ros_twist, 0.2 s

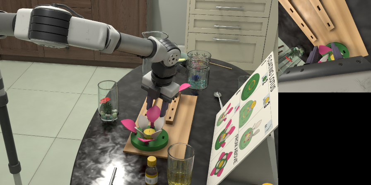R 726 252 80, -18 11 -98, 97 -13 -19, 42. Camera 1177 -743 742, -40 78 -48, 89 46 0

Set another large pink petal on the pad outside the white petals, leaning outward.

twist: {linear: {x: 0.001, y: 0.001, z: -0.025}, angular: {x: 0.00, y: 0.00, z: 0.00}}
gripper: {position: 0.041}
